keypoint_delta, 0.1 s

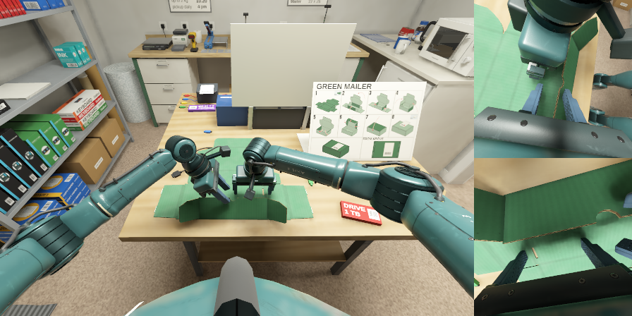R 54 544 424, 0 98 17, -100 0 1, 105. L -36 499 378, 50 87 0, 1 0 -100, 40. Base. Head 0 43. Camera 560, 0 68 73, 100 0 0

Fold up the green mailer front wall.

R503512500505499499496501497 L499482479501499495501500504 B500500500
